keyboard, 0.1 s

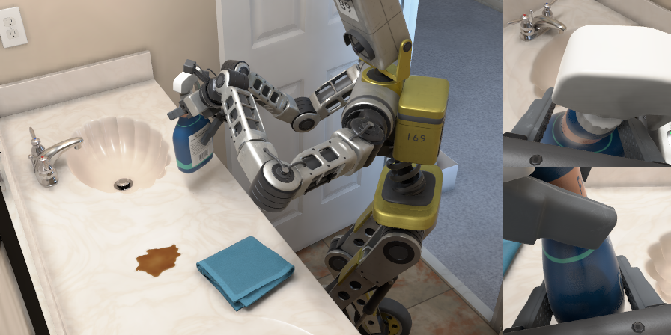R -179 906 1385, -52 50 -70, -80 0 60, 62. L -200 822 1380, -63 59 50, 62 0 78, 64. Camera 1063, -2 59 81, 100 4 0

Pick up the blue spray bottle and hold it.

R> x8
